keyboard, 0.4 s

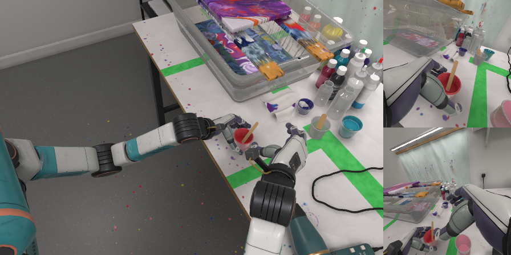R 195 594 412, -20 58 79, 89 -22 39, 80, tips 15 0 122, 21 95 121, 4 95 123, -13 96 120, -28 95 102. L 161 783 539, 70 67 -25, -33 0 -94, 89, tips 15 5 122, 21 -99 120, 4 -100 123, -13 -100 120, -28 -98 100. Camera 1591, 0 80 60, 100 1 0

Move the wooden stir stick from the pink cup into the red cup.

L> a9 r6 w3
